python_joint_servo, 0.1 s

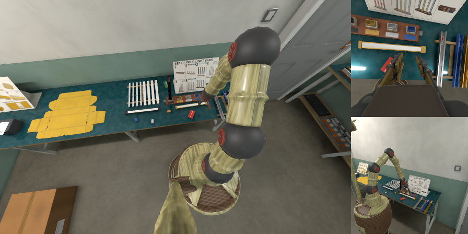R joints 13 17 29 116 18 -4 -40, 544 -124 887, 36 -11 -93, 12 -98 16, 40. Torso joints 256. Base. Head -9 64. Camera 37 180 1726, 43 -7 -90, -15 -99 0
arm.servo_j([0.225, 0.294, 0.508, 2.025, 0.311, -0.076, -0.690])
arm.gripper.move(0.040)
torso.move(0.256)
base.move(0.000, 0.000, 0.000)
head.move(-0.151, 1.121)

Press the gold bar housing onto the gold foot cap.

arm.servo_j([0.293, 0.372, 0.382, 2.047, 0.348, 0.038, -0.777])
